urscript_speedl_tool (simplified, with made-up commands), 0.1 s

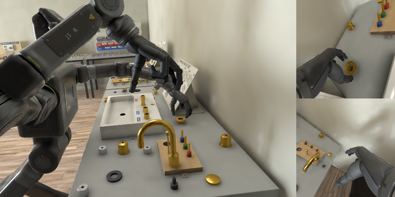R 8 156 538, 0 100 0, 100 0 10, 96, tips 15 -12 123, 24 105 124, 6 106 125, -10 40 66, -22 39 60. L 145 466 1047, 0 100 -1, -85 0 53, 62, tips 15 -8 125, 24 -85 125, 6 -85 125, -10 -40 66, -21 -39 60. Base. Camera 519, -2 33 94, 100 6 0

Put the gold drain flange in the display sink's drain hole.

right: speedl(in_tool([0.000, 0.000, 0.000, 0.00, 0.00, 0.00]), a=5)
right: rq_move(0)
right: set_thumb([0.000, 0.000, 0.000])
right: set_index([0.000, 0.000, 0.000])
right: set_middle([0.000, 0.000, 0.000])
right: set_ring([0.000, 0.000, 0.000])
right: set_little([0.000, 0.000, 0.000])
left: speedl(in_tool([0.003, -0.001, 0.057, 0.00, 0.00, 0.00]), a=5)
left: rq_move(89)
left: set_thumb([0.000, 0.000, 0.000])
left: set_index([0.000, 0.000, 0.000])
left: set_middle([0.000, 0.000, 0.000])
left: set_ring([0.000, 0.000, 0.000])
left: set_little([0.000, 0.000, 0.000])
set_base([0.000, 0.000, 0.00])
